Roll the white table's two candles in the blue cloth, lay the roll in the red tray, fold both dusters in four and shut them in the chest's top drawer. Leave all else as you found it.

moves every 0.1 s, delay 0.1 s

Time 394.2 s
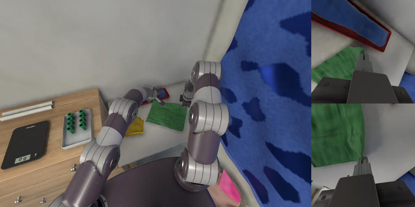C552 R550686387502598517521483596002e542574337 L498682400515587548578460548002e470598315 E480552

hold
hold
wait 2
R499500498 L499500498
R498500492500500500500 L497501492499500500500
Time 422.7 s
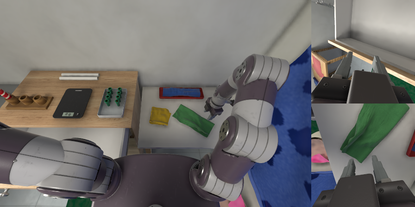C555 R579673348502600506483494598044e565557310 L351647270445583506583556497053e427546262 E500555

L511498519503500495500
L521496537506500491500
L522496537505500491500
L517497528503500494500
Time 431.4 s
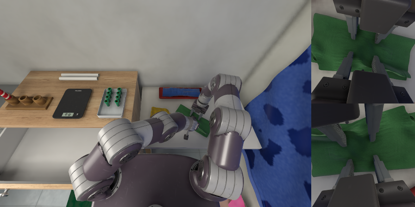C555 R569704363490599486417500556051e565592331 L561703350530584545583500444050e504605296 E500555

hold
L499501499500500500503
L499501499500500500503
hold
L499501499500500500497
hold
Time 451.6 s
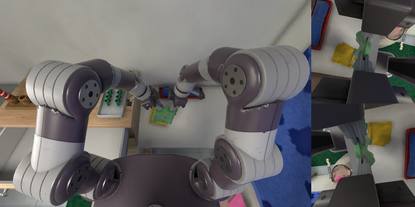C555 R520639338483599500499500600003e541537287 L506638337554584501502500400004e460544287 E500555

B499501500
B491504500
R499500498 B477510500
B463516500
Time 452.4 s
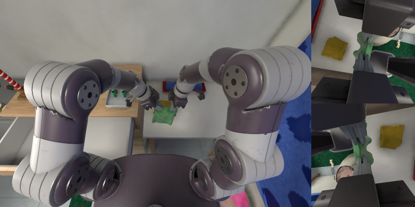C555 R520638338483599501499499600003e541537287 L506638337554584501502501400004e460544287 E500555

L501502502 B470514500
B485507500
B495505500
B499510500
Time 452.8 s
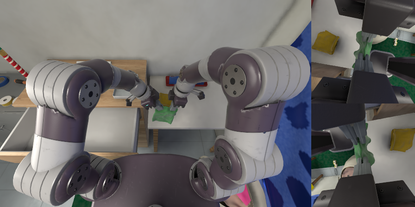C555 R521638339483599501499499600003e541537289 L506638338555584502502501400004e460544289 E500555

B497521500
B493532500
B490542500
B488550501
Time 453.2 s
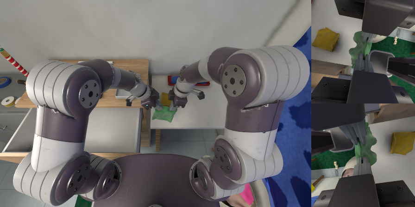C555 R519639338482598500499500600003e537537286 L505638337554584501502500400004e456544285 E500555

B487556501
B487561500
B486564500
B486566500
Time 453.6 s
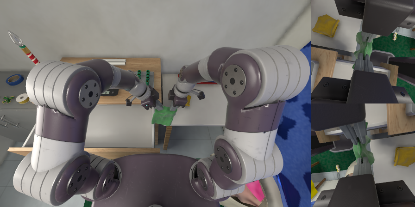C555 R520639338483598500499500600003e540537287 L506638337554584501502500400004e459544287 E500555

B485566500
B486565500
B486562501
B488556501
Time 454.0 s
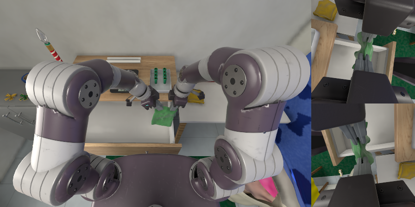C555 R520639338483599500499499600003e538537286 L506638337555584501502500400004e457544286 E500555

B489551500
B491542500
B492534500
B494524500
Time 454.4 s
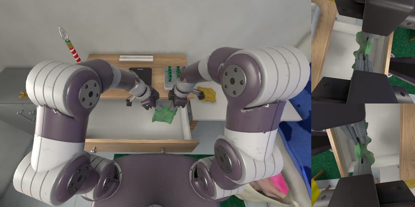C555 R521639338483599500499499600003e542537287 L506638337555584501502500400004e461544287 E500555

B497513500
hold
hold
hold
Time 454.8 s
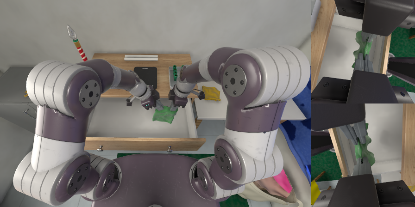C555 R521639338483599500499499600003e542537287 L507638337555584501502500400004e461544287 E500555

hold
hold
hold
hold
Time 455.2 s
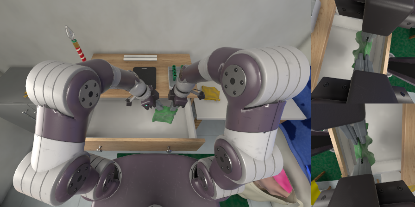C555 R520639338483599500499499600003e541537287 L506638337554584501502500400004e460544287 E500555

hold
hold
hold
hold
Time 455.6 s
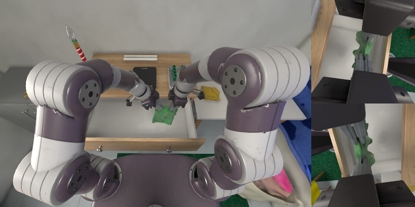C555 R520639338483598500499500600003e540537287 L506638337554584501502500400004e459544287 E500555

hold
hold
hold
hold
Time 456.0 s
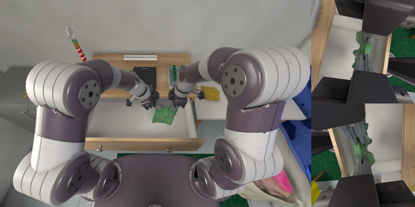C555 R520639338483599500499500600003e541537287 L506638337554584501502500400004e460544287 E500555

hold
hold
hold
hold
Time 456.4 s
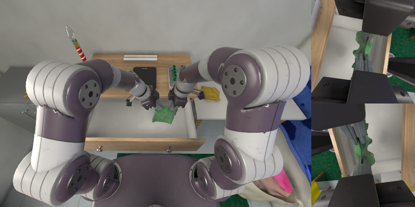C555 R520639338483599500499500600003e541537287 L506638337554584501502500400004e460544287 E500555

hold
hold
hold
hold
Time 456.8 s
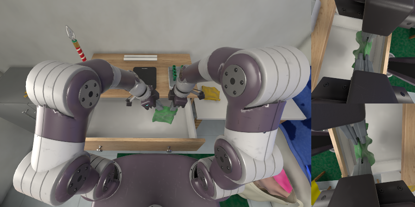C555 R520639338483599500499500600003e541537287 L506638337554584501502500400004e460544287 E500555

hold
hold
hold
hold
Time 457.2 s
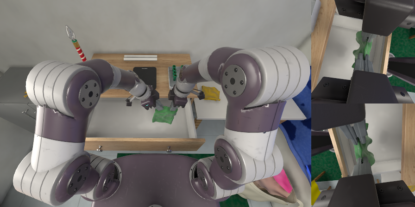C555 R520639338483599500499500600003e541537287 L506638337554584501502500400004e460544287 E500555

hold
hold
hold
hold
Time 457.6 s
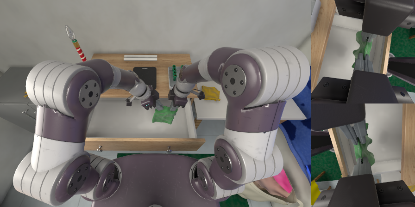C555 R520639338483599500499500600003e541537287 L506638337554584501502500400004e460544287 E500555

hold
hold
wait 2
R500501499 L500501499
R500505499e500504499 L500505499e500504499
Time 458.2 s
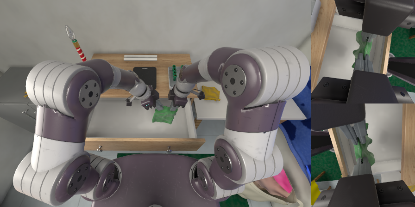C555 R520639338483599500499500600003e541537287 L506638337554584501502500400004e460544287 E500555

R500512499e500511499 L500512499e500511499
R500520499e500518499 L500520499e500518499
R500525499e500522501 L500525499e500522501
R500528499e500523502 L500528499e500523502
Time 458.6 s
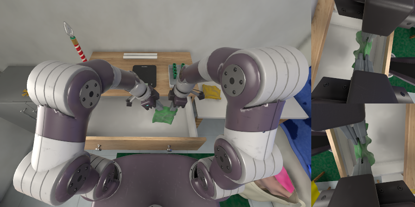C555 R520640338483599500499500600003e540537288 L506639337554584501502500400004e460545287 E500555

R500524499e500521500 L500524499e500521500
R500521499e500520498 L500521499e500520499
R500521499e500521498 L500521499e500521499
R500522499e500521499 L499522499e500521499
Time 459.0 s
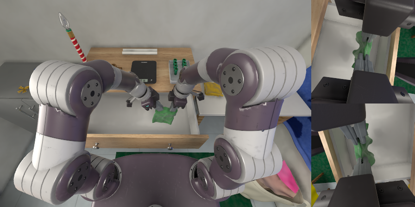C555 R520640338483599500499499600003e540538288 L506640337554584501502500400004e460545288 E500555

R500522499e500521500 L499523499e500521499
R500522499e500520499 L500522499e500520499
R500520499e500520498 L500520499e500519498
R500515499e501519495 L500515499e499518496
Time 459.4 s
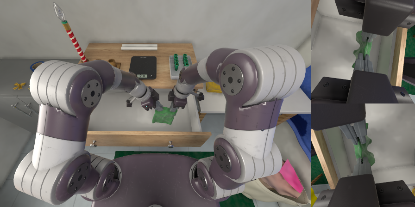C555 R520640338483599500499500600003e540538288 L506640337554584501502500400004e460545288 E500555

R500509499e501513495 L500509499e499512496
L500503499
hold
hold
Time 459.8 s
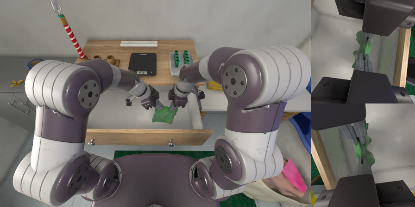C555 R520638338483599500499499600003e541537287 L506638337554584501502500400004e460544287 E500555

hold
hold
hold
R497500505502500500500 L497501505503500500500
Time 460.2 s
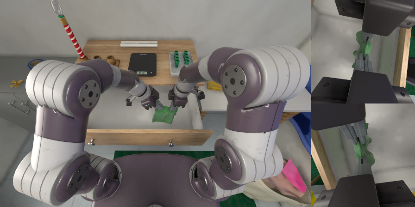C555 R520639338483599500499500600003e541537287 L506638337554584501502500400004e460544287 E500555

R495500511505500500500 L493501511505501500500
R493501514507500500500 L492501514507501500500
R492502515508500500500 L492502516508500500500
R492502517509501501500 L492502517508499500500
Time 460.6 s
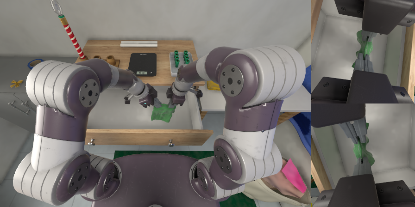C555 R518639343483598508498491600003e539538288 L503638343555583508501509400004e459545287 E500555

R492502520509501501500 L492502519509500500500
R493502521509500500500 L493502520509500500500
R494503521510500500500 L493503521509500501500
R495504521510500500500 L494502521509500501500
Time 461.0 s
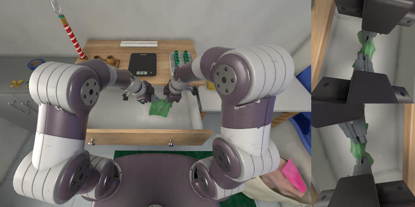C555 R515639352483597520499480598003e538539289 L500639351555582517501520402004e458546289 E500555

R496504520509500500500 L496503520509499500500
R497504519508500500500 L497504518508499500500
R497504517507500500500 L497505516507500500500
R498505515506500501500 L498505515506500500500
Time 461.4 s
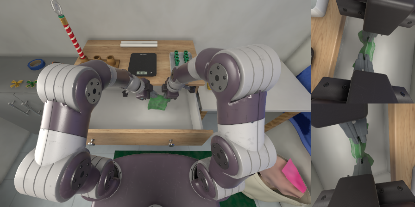C555 R513641361483593532498468595003e537541294 L498640360554579528501533406004e457550292 E500555

R499504513506500501500 L498505513505500500500
R500503508 L499503508504500500500
hold
hold
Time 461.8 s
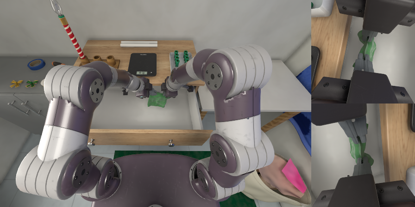C555 R513642365482591536499463593003e536542295 L498642364554578532501538407004e457552294 E500555

hold
hold
R500501499
hold
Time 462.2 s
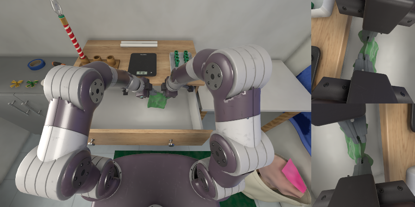C555 R513642365482591536499463593003e536542295 L498641364554578532501538407004e457552294 E500555

L501500499
R501501499
hold
R500501499
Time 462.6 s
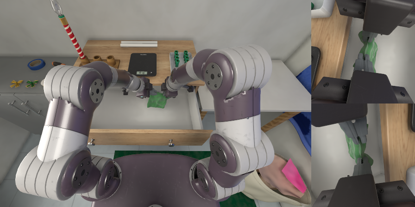C555 R513642365482591536499463593003e536542296 L498641364554578532501538407004e458552294 E500555

hold
hold
hold
hold
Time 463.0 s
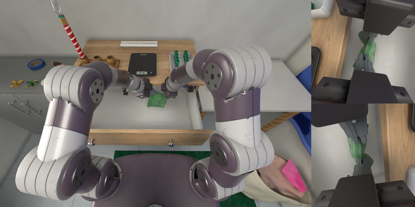C555 R513642365482591536499463593003e536542295 L498641364554578532501538407004e458552294 E500555

hold
hold
hold
hold
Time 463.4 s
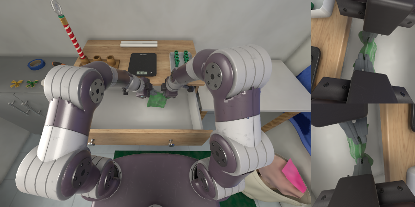C555 R513642365482591536499463593003e536542295 L498641364554578532501538407004e458552294 E500555

hold
hold
hold
hold
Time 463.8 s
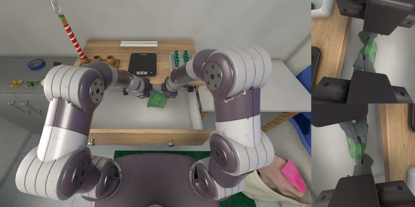C555 R513642365482591536499463593003e536542295 L498641364554578532501538407004e458552294 E500555

hold
hold
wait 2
R500506497 L500506498
R501511495 L500511495
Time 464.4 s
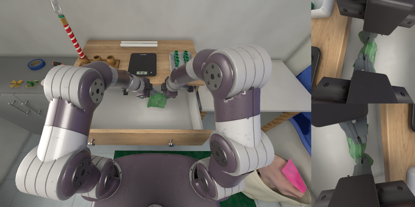C555 R513642365482591536499463593003e536542295 L498641364554578532501538407004e458552294 E500555

R500512492 L500512492
R500509490 L500509490
R500507486 L499508486499500500500
R499506483499500500500 L499507483
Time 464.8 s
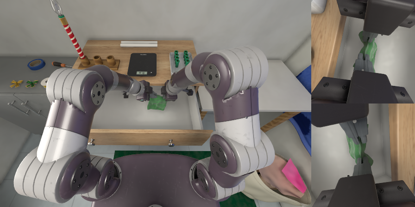C555 R513647362482591536499463593003e536543295 L498646361554578532501538407004e458554292 E500555

R499508481 L500508482498500500500
R500510482498500500500 L500510482
R500512483498500500500 L500512483498500500500
R500513484498500500500 L499514483498500500500
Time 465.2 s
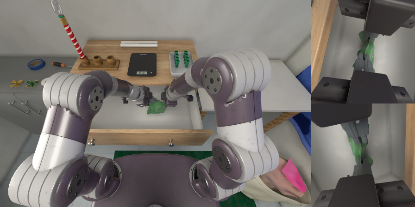C555 R512650355482592535499464593003e536543294 L498649355554578530501536407004e457554290 E500555

R500515484498500500500 L499515484498500500500
R500516483498500500500 L499516484498500500500
R500516484498500500500 L500516484498500500500
R500516485498500500500 L500516485498500500500
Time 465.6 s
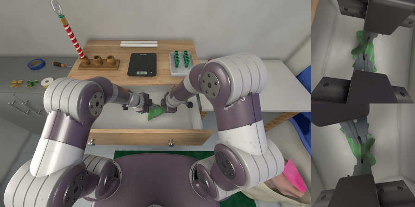C555 R512656348482593532499468595003e535546293 L497656347554579528501532405004e457557288 E500555

R499516485498500500500 L499516486497500500500
R499515487498500500500 L499516487
R500515488497500500500 L499516489498500500500
R501515489497500500500 L500515490498500500500
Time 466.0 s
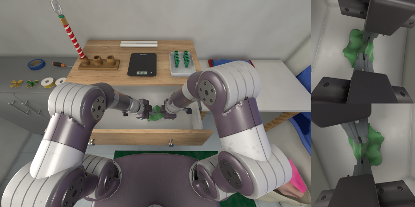C555 R512663342482594528499471596003e534550292 L497662342554580525501529404004e458560288 E500555

R500514491498500500500 L500513491497500500500
R500514491498500500500 L500513491e502502507
R500512493498500500500 L500513492498500501500e502502507
R500512494498500500500 L500513493498500501500
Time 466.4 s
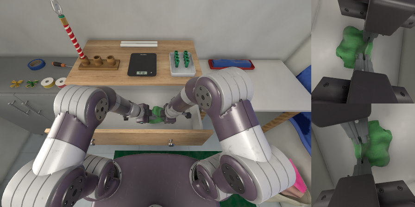C555 R512668339482595525499474597003e534554293 L497667338554581522501526403004e458562291 E500555

R501508495 L500508496
hold
hold
hold
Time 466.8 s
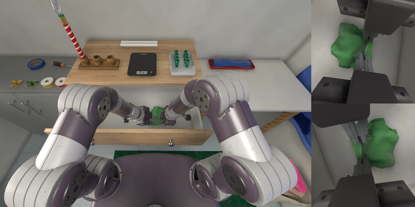C555 R512670337482596524499476597003e534555293 L497670337554582521501524403004e458563291 E500555

R499493503 L500493503
R499485507 L499484507
R499481509501500500500 L498480509501500500500
R498481510 L498480510
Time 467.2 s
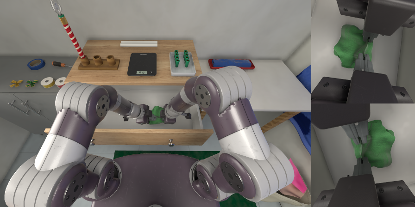C555 R511666339482596524499476597003e534550294 L497665339554581521501525403004e458559290 E500555

R497479511502500500500 L497479510501500500500
R496477511502500500500 L496477511502500500500
R494475512502500500500 L494475511503500500500
R492473512503500500500 L492473512503500500500
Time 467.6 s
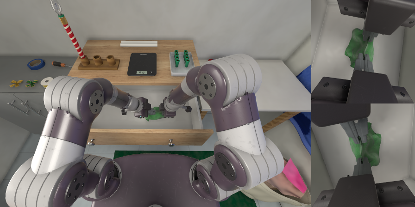C555 R510656344482595526498473596003e534543293 L495655344554581523501527404004e456553288 E500555

R489474513503501500500e500492493 L489473513503500500500e494482498
R486475514504500500500 L486475514504500500500
R483480515505500500500 L483480515504500500500
R480485516505500500500 L480484516504500500500
